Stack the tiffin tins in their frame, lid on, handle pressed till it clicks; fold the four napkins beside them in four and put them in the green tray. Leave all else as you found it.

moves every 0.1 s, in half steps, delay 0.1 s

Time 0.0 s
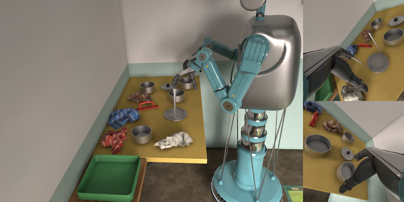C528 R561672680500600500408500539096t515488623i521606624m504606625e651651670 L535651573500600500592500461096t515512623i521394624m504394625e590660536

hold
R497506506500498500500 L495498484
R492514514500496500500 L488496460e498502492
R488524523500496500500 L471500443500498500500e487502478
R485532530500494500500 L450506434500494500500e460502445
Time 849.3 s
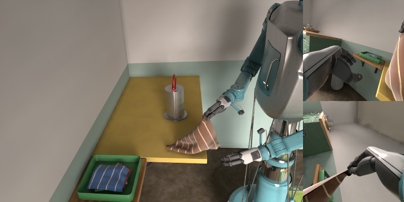C528 R549650491418551473481433429000t514541625i523548625m504549626e628634585 L567690467421546541557528577043t515482624i521424625m504424625e667629448

R494498485501488502500 L520526542516492495500e490506515
R495498487503492501500 L518522534513494495500e491506512
R497498490503494501500 L513514525510496497500e492502507
L505506513e495502503
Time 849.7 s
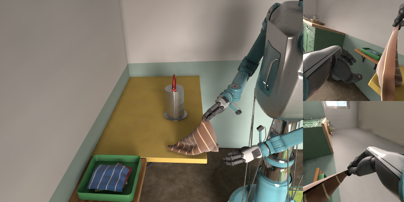C528 R547650488420550468487433426000t514541625i523548625m504549626e624633585 L571695476421544542553517583043t515482624i521424625m504424625e666630451

L500502504502498499500e498502501
hold
L500500500
hold
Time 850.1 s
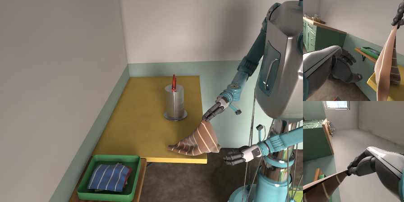C528 R547650488420551467488434426000t514541625i523548625m504549626e624633585 L571695477420544542552516584043t515482624i521424625m504424625e665630451

hold
hold
hold
hold
hold
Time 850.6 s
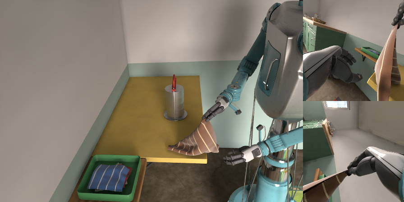C528 R547650488420551467488434426000t514541625i523548625m504549626e624633585 L571695477420544542552516584043t515482624i521424625m504424625e665630451

hold
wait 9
R499500498 L501500497
R499500494 L499500494 B500498500
R498500489 L498500489 B500495500
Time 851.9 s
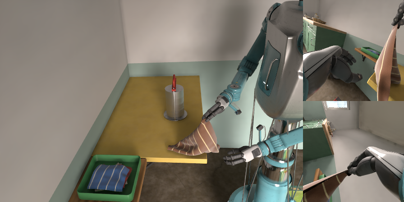C528 R547650488420551467488434426000t514541625i523548625m504549626e623633585 L571695477420544542552516584043t515482624i521424625m504424625e665630451

R497500488 L497500488 B500494500
R496498486 L496500486 B500492500
R496500481 L496500481 B499491500
R497500479 L497500479 B499489500
